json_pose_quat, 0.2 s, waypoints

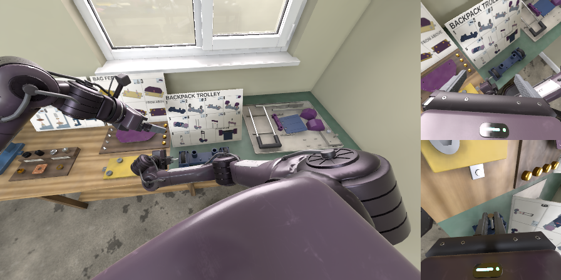R 529 -30 39, 33 -49 -81, 78 -34 53, 13. L 522 -24 340, 22 -52 -82, -92 -39 0, 110. Base. Head -30 54. Camera 120 -35 711, 50 -30 -81, -50 -87 0
{"right": {"position": [0.529, -0.030, 0.039], "rotation": [0.310, 0.818, 0.484, 0.021], "gripper": 0.013}, "left": {"position": [0.522, -0.024, 0.340], "rotation": [0.165, 0.795, -0.529, 0.247], "gripper": 0.110}, "base": [0.000, 0.000, 0.000], "head": [-0.525, 0.944]}

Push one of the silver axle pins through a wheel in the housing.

{"right": {"position": [0.529, -0.032, 0.041], "rotation": [0.312, 0.819, 0.481, 0.016], "gripper": 0.000}, "left": {"rotation": [0.164, 0.795, -0.529, 0.247]}, "head": [-0.523, 0.944]}
